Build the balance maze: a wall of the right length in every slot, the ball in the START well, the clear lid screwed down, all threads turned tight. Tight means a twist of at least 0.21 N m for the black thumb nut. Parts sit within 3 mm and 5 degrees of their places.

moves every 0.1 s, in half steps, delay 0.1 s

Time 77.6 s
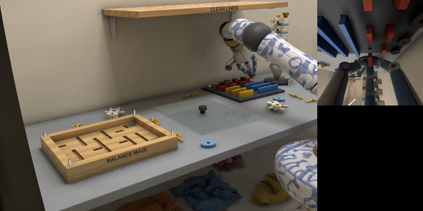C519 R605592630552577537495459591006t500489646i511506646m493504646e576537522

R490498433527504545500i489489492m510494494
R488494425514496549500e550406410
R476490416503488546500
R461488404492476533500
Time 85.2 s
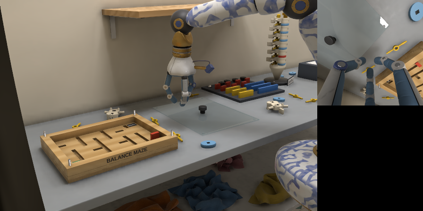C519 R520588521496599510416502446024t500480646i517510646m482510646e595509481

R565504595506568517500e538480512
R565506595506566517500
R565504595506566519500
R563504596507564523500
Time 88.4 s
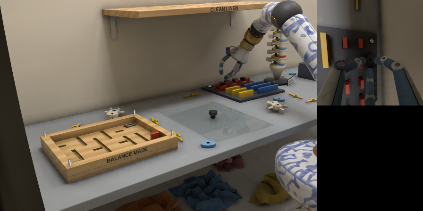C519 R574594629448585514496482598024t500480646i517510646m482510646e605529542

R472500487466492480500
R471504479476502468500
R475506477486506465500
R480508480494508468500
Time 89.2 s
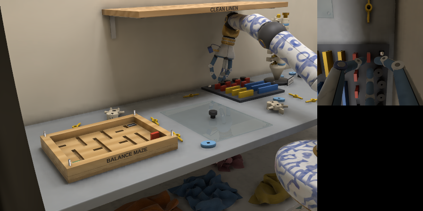C519 R566596622480598493499507600024t500480646i517510646m482510646e597542547

hold
hold
R500514498505500489500
R498528496510500479500t500502500i498499500m502499500
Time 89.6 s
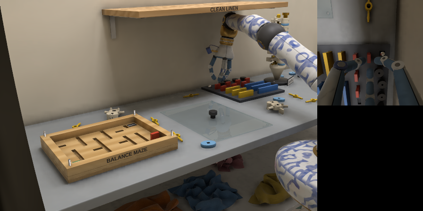C519 R566597622482598493499507600024t500480646i517510646m482510646e595543547

R496532496511500475500t500504500i496498500m504498500
R498528498511500477500t500504500
R500516500506500485500t500504500i496498500m504498500
Rt500504500i496498500m504498500
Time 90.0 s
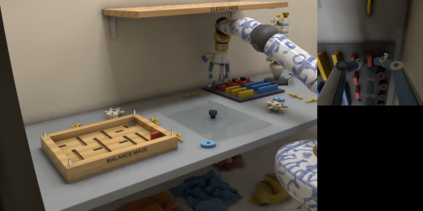C519 R565603621499600500500500600017t500484646i514508646m485508646e589544543

Rt500504500i496498500m504498500
Rt500504500i496498500m504498500
Rt500499500i500499500m504498500
Rt500499500i501500500m504497500
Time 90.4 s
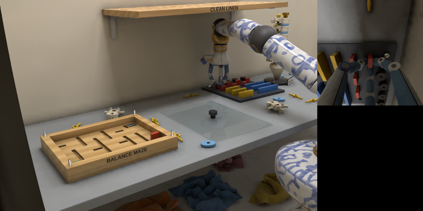C519 R566603621500600500500500600010t500487647i511507647m489506647e589544543

Rt500503499i496497498m503498499
Rt500508497i490494495m507496495
Rt500510496i488493494m509495494
Ri490494494
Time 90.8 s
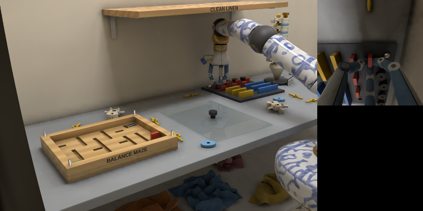C519 R566603621500600500500500600007t500487647i510506646m492505646e589544543

R500500498
R500502498m507496495
hold
hold
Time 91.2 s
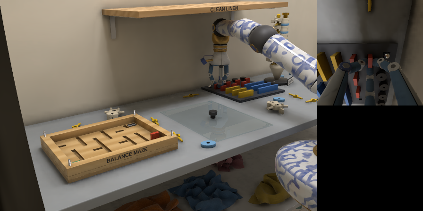C519 R566604621500600500500500600006t500488646i510507646m492505646e589544542

hold
hold
Re508494503
Re517488506
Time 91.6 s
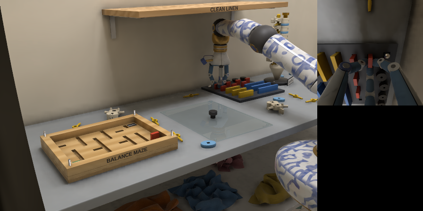C519 R566604621500600500500500600006t500488646i510507646m491505645e589544543

Re521486508
Re523486507
Re523488509
Ri491492495m508496496
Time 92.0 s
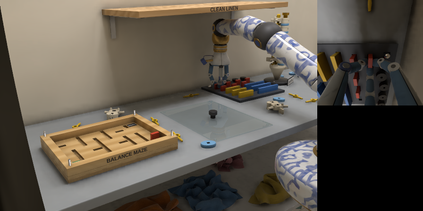C519 R566604621500600500500500600006t500488646i510507646m491505645e594541544

Re508496503
hold
hold
R498500500t500509495i490492493m509495495
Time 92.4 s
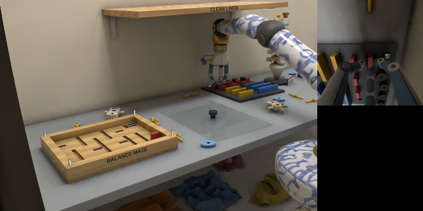C519 R566604621500600500500500600006t500488646i510507646m492505646e595540545

Ri489491493m510495495
R500486500t499510495i488491493m510494494
R500466500
R498464498503500494500
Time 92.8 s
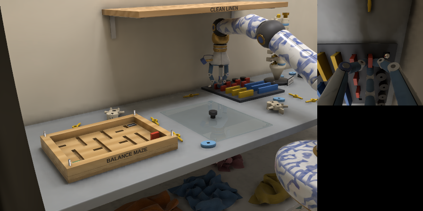C519 R566601621500600500500500600006t500488646i510507646m492505645e596540545

R496480496508500485500m510495495
R491490495511500477500t499511495i487490492m511495494
R489488493517500470500
R487484493518500466500
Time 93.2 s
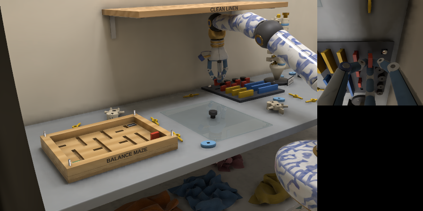C519 R564596620516598509499491600006t500488646i510507646m492505646e590541542

R487478491520500464500
R482478486522510467500
R473482473529526475500
R463490460535540486500
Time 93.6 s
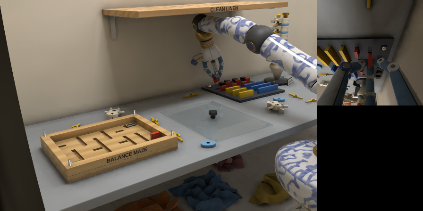C519 R562592618537591521502477597006t500489646i510507646m492505646e581544535

R456496449538552498500
R455500443539558508500
R453506439540558516500
R456508434541554524500
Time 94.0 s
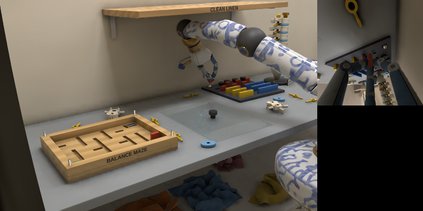C519 R552591607547583530538451579006t500489646i510507646m492505646e572543522

R458508430544550529500
R461506426544544537500
R465504421543538543500t499511494i487490491m510495494
R466498411536534552500
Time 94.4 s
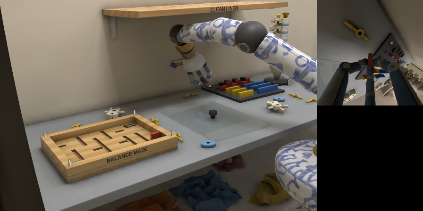C519 R543593592538582542573445540006t500489646i510507646m492505646e570533498

R463494402527528559500e537440379
R456490394515522559500
R445486389502518552500
R437488390489512544500
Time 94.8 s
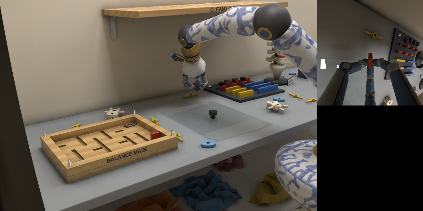C519 R533592570511585551596478516006t500489646i510507646m492505646e579521476

R431490391478508535500
R426492396471504527500
R422494398468502524500
R421496402468502522500
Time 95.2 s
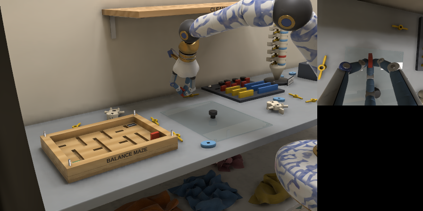C519 R517590546490592537599506511006t500489646i510507646m492505646e585517472

R421496404468500522500
R423496410472500521500
R431496419476500521500
R442498432482498518500
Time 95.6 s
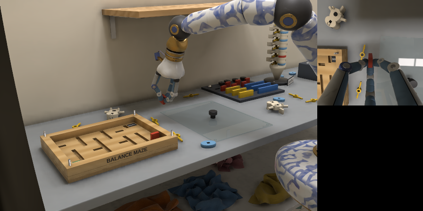C519 R497589523474595516597525506005t500489646i510507646m492505646e583518472

R452498447486498518500t499511494m509495495
R468500463489500513500
R486500485
hold
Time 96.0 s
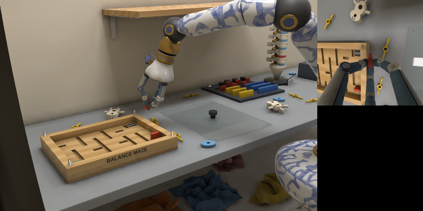C519 R490589515466593510594534504006t500489646i509507646m492505646e583518472

hold
Rt499511494
Rt499511494
Rt499511494 B501504500
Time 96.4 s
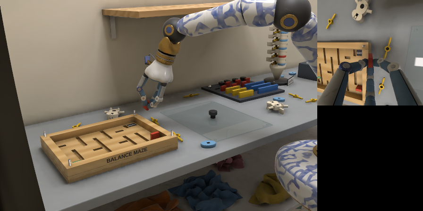C519 R490589515465593509594534504006t500489646i509507646m492505646e583518472

Rt499511494 B501513500
Rt499511494 B501523499
Rt499511494m509496495 B501531498
Rt499511494 B502534499
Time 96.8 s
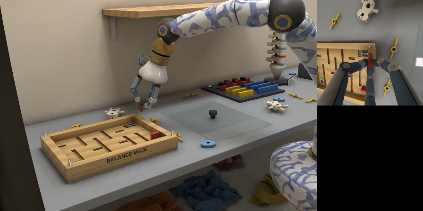C519 R482589511465593509594534504006t500489646i509507646m492505646e575518467

Rt499511494 B502532499
Rt499511494 B502526499
Rt499511494 B501516499
Rt499511494
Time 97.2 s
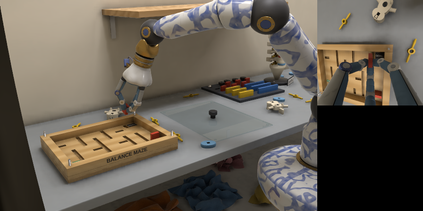C519 R472589506466593510594534504006t500489646i509507646m492505646e566518462

Rt499511494
Rt499511494i487489491
Rt499511494
Rt499511494
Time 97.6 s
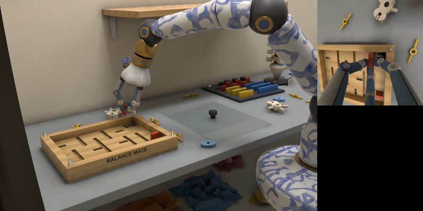C519 R472589506465593509594534504006t500489646i510507646m492505646e565518462

Rt499511494
Rt499511494
Rt499511494
Rt499511494
Rt499511494
R500506500498498498500t499511494
R502520502496492496500t499511494
R502530502496490496500t499511494
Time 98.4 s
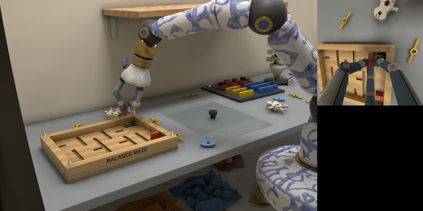C519 R473591506467594507594533506006t500489646i510507646m492505646e564519463

R502532502t499511494
R502530500t499511494
R502526500t499511494
R500522500t499511494
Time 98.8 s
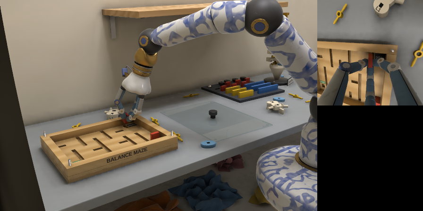C519 R473598506467594505594532508006t500489646i510507646m492505646e563520464

R500516500t499511494
R502508502t498511494
R506504503t498511494
R508502501t498511494
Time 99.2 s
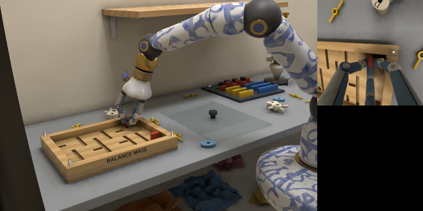C519 R474601506467594505594533508006t500489646i509507646m492505646e563520464

R506502497t498511494
R502502496501500492500t498512494
R494504499501500476500t498512494
R486506502500500464500t498512494
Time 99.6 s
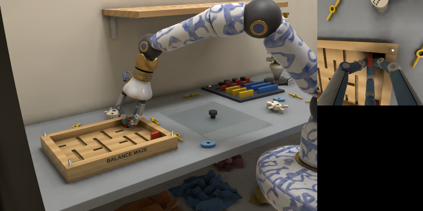C519 R474601505475597506597525508006t500488646i510507646m492505646e560523464

R482508502499500456500t498512494
R486506502500500462500t498511494
R494506501500500480500t498511494
R500502500t498511494
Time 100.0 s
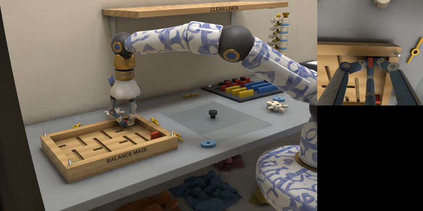C519 R472602506499600506600500508006t500489646i509507646m492505646e547537470

Rt498511494
Rt498511494
Rt499506497i492494496m505498498
R500500500t500501500i499499500m501500500
Rt500499500i501500500m499500500
Rt500499500i501501500m499501500
Rt500498499i502501499m498501499
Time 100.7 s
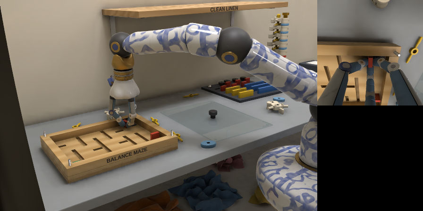C519 R472602506499600506600500508010t500487646i511509647m490506646e547538470

Rt500498500m497502500
R500498500t500494500i505502500m494503500
R500496500i505501500
R500486500
R500468500t500499500m497501501
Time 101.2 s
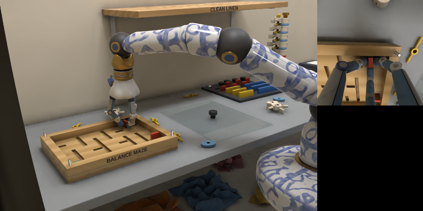C519 R472601505499600506600500508019t500481646i515510646m486508646e547537470

R509452505504494502500t500496500i505502500m495503501
R528444515514484502500t500495500i505503500m494503500
R553448528521470504500m495503500
R580466547525454505500
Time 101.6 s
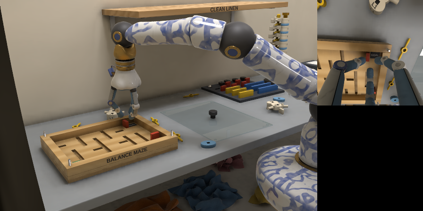C519 R476591508497599512599501517029t500477646i520511646m481511646e554528467

R600486565523444503500
R607496574514440498500
R606502583510438497500
R604506585510438499500
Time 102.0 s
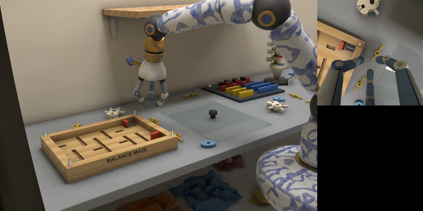C519 R497588523487597521583498556033t500476646i521513646m479512646e575510469

R604506585510438499500
R602506587510438501500
R601504589512440503500
R599504590514440502500
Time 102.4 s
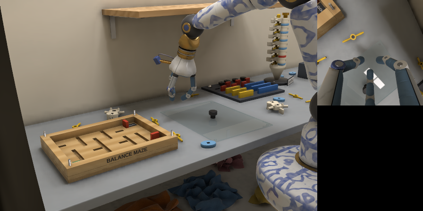C519 R519590542476595520548494587033t500476646i521513646m479512646e593502479

R597504592515440504500
R597504594515442508500
R595504596517442510500
R593504596517442510500e489510549
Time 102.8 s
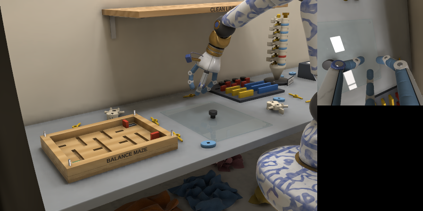C519 R541591562463591517507485599033t500476646i521513646m479512646e601501488

R592506600515442512500
R586508603512444515500
R583510609506446513500
R577512614499448512500
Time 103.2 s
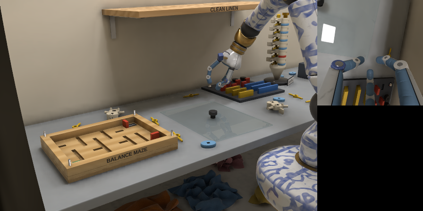C519 R560592584449586506468474591033t500476646i521513646m479512646e595509509

R567512609491456507500
R551508595485468496500
R539504582485478488500
R532506571489490477500
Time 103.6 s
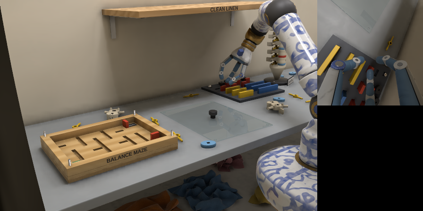C519 R573593605449585483442481580033t500476646i521513646m479512646e598532539

R525508560500504466500
R515508543508514461500
R511508529512518464500
R506508521513518470500
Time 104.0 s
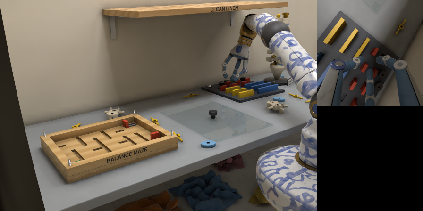C519 R580596617471594484443496582033t500476646i521513646m479512646e597542545

R504506514511514477500
R501504508508510485500
hold
R500500500
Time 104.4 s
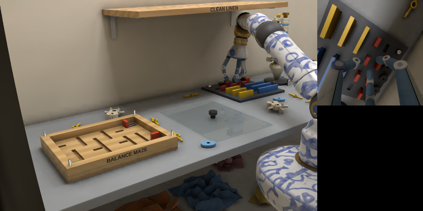C519 R581597620483598493450498587033t500476646i521513646m479512646e593541543

R500500500502500498500
hold
hold
R498514500503500490500
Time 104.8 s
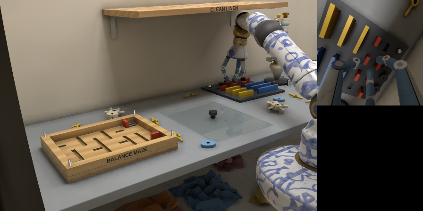C519 R581597620484598494450498587033t500476646i521513646m479512646e593540543

R498526498508500481500t500502500i498499500m502499500e458500483
R498530498509500477500t500504500i496497500m504498500e453500477
R500524498508500479500t500504500
R500514500505500487500t500504500i496497500m504498500
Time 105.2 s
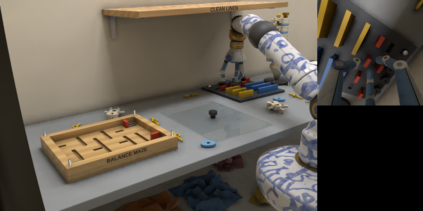C519 R581602620497600499450500586028t500478646i519511646m481511647e585540539

Rt500504500i496498500m504498500
Rt500504500i496498500m504498500
Rt500504500i496498500m504497500
Rt500504500i496498500m504497500
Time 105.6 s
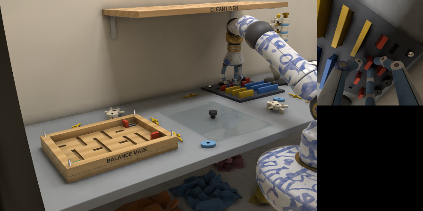C519 R581603620501600500450500586018t500483646i515509647m485509647e584540539

Rt500505500i496497500m504497500
R500498500t500501500i499499500m501499500
R500486500498500504500t500507496i492495495m508495495
R502474500497500508500t500513492i484490489m516490489
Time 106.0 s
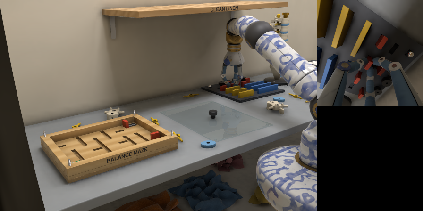C519 R581603620500600500450500586014t500484647i513508647m487508647e585540539

R506472501494500517500t500518490i480487486m520488486
R509476505489500525500i486488490m514488490
R513478507486500534500t500518491i490489492m511488492
R515478504484500540500i490488492
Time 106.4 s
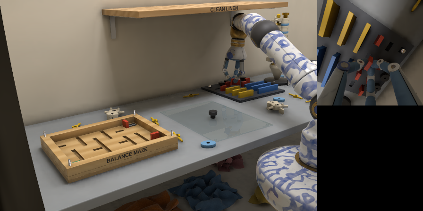C519 R582597620486599494450498587005t500486646i506506643m494506644e594542544

R514478496485500542500
R509484487489500542500
R498490466498504538500t500517490i491487492m510487491
R490494445508506533500
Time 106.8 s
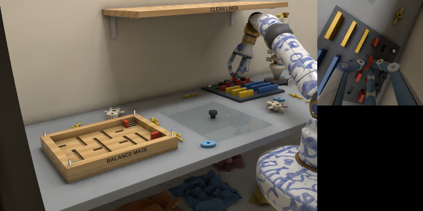C519 R583593619457589486452491587005t500486646i506506644m494506644e603538544

R477494422517506522500i491486492m509486491e473390404
R467492405525508507500t500516491i486489489m514489489e468384373
R455492390530508495500
R445490383525504487500
